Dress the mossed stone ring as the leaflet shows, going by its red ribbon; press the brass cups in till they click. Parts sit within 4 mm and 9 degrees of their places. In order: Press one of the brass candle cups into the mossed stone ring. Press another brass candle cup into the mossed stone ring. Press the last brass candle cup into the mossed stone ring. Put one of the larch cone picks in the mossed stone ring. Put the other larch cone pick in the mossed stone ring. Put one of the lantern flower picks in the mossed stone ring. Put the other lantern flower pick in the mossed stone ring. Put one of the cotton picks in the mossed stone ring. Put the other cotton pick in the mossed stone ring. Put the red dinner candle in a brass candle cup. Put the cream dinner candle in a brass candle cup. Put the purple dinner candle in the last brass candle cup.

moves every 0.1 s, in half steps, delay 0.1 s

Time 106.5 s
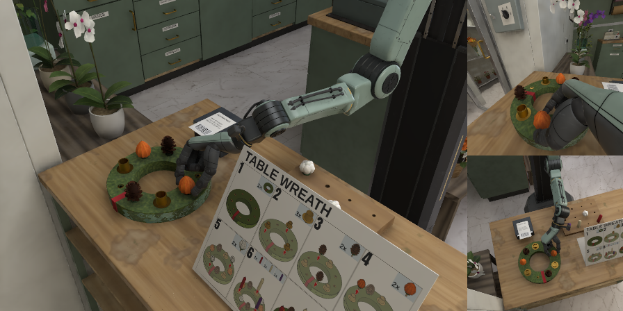C538 R470688463457577453427500568023t520526649i520583650m508553576r486552568e591645519

R500496500t500495500i500505500m500500501r500500501
R500492500t500493500i500508500m500499506r500498505
R503484500m500498509r500497508
R503474500t499498500m500499509r500497508
R502460499i499501499m500500506r500499506
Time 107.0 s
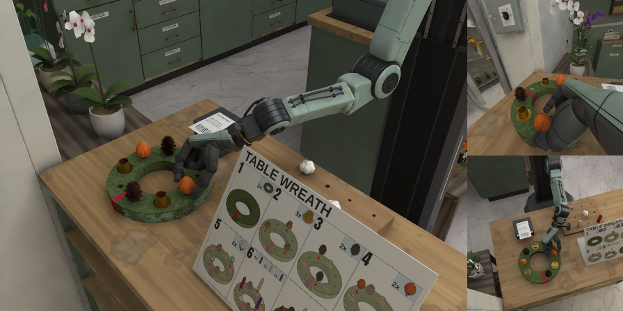C538 R471685463457577453427500568033t520519649i520591650m508552584r487549574e592645519

R507448497m500501504
R532444492503496500500t500501500r500500502
R558448489503492497500
R577456484505490496500m500500501r500500501
R589466479506490495500
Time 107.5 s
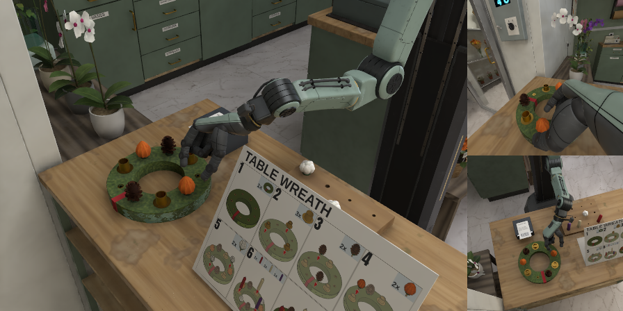C538 R480671461459578453425500566033t519520649i519592650m508552589r487548579e598647521

R595476480506490495500
R596482479505488496500
R596486479506488495500
R598490478506488495500
R598492478506488495500
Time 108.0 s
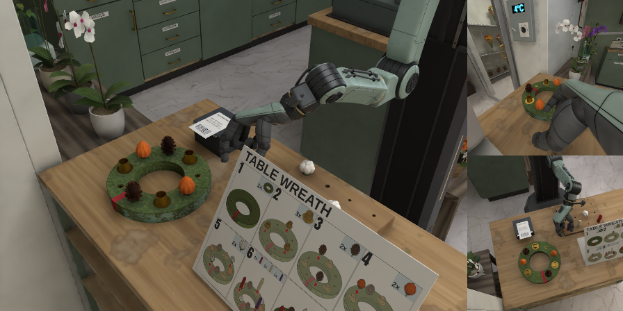C538 R507665455466582454418499558033t519520649i519592650m508552589r487548580e610650526

R598496478506488495500
R598498478506488495500
R599500479506488495500
R599502479506488495500
R595504477506488495500
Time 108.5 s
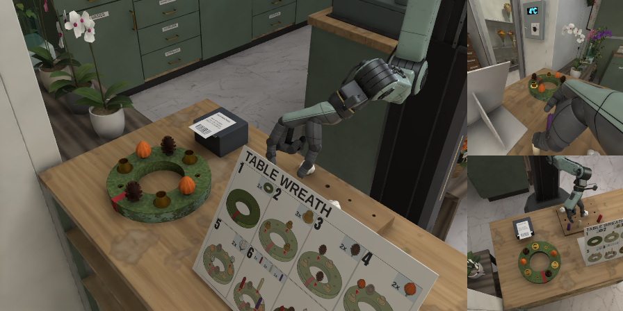C538 R534664449474586456413498549033t519520649i519592650m508552589r487548580e617651532

R585508480505488493500
R573512482503490495500
R558516486503492495500
R541518490
R522512495
